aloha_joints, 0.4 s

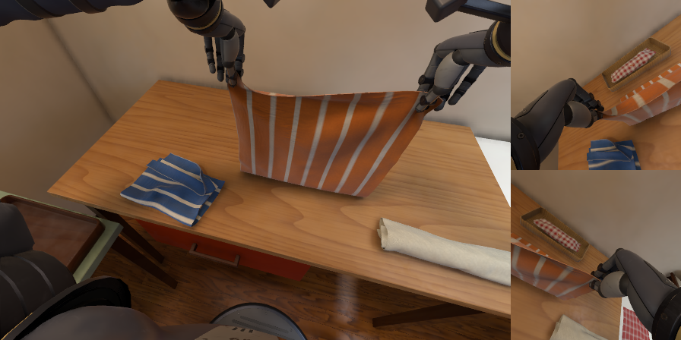R joints 93 46 -60 118 68 -102 62, 509 -173 1180, 5 0 -100, 100 1 5, 0, tips 14 43 124, 23 51 126, 3 48 125, -13 47 121, -27 49 109. L joints 124 49 -98 118 81 -81 71, 504 164 1179, 4 0 -100, -100 -1 -4, 0, tips 14 -42 125, 22 -52 126, 3 -50 126, -13 -47 122, -28 -49 109. Torso joints 703. Base. Head 15 52. Camera 123 19 1407, 60 16 -79, 26 -97 0
[2.163, 0.849, -1.709, 2.060, 1.410, -1.421, 1.240, 0.00, 0.014, -0.042, 0.125, 0.022, -0.052, 0.126, 0.003, -0.050, 0.126, -0.013, -0.047, 0.122, -0.028, -0.049, 0.109, 1.614, 0.802, -1.047, 2.051, 1.190, -1.779, 1.077, 0.00, 0.014, 0.043, 0.124, 0.023, 0.051, 0.126, 0.003, 0.048, 0.125, -0.013, 0.047, 0.121, -0.027, 0.049, 0.109, 0.703, 0.000, 0.000, 0.000, 0.261, 0.907]

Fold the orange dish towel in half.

[2.139, 0.882, -1.717, 2.167, 1.425, -1.444, 1.306, 0.00, 0.018, -0.071, 0.110, 0.019, -0.032, 0.117, 0.004, -0.041, 0.121, -0.013, -0.047, 0.122, -0.028, -0.049, 0.109, 1.577, 0.849, -1.064, 2.161, 1.241, -1.793, 1.159, 0.00, 0.019, 0.071, 0.110, 0.019, 0.033, 0.118, 0.005, 0.042, 0.121, -0.013, 0.047, 0.121, -0.027, 0.050, 0.109, 0.701, 0.000, 0.000, 0.000, 0.260, 0.908]
